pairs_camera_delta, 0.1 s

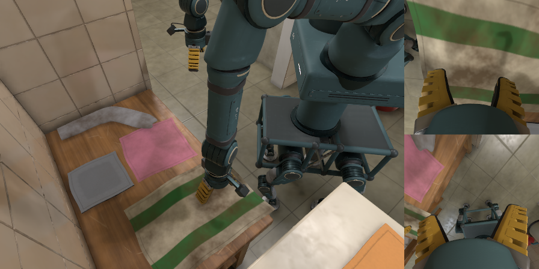R -19 -264 855, 3 65 76, 16 -75 64, 87. L 43 164 709, 1 66 75, -82 43 -38, 74. Camera 1231, -3 -65 -76

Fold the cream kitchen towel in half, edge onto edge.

R: position x=+0 y=+0 z=+0 | L: position x=+20 y=-36 z=+2 rotation rx=-5.7 ry=-5.4 rz=+4.8 grip=-3
